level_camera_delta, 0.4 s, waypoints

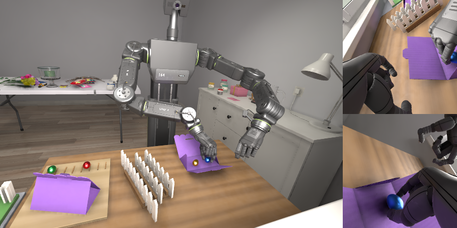R 184 404 572, 5 98 -21, 79 -17 -59, 13, tips 13 21 104, 13 56 106, 6 37 52, -8 35 47, -18 35 43. L 286 338 508, -4 100 5, 73 0 68, 31, tips 12 -9 91, 13 -69 91, 5 -37 62, -9 -33 56, -18 -33 50. Base. Camera 424, 2 35 94, 100 -7 0

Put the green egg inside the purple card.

R412440481497484505509t500495500i500506500m500500506r500499505l500498503 L500500500500500500501m500501501r500500500l501500500 B500500500
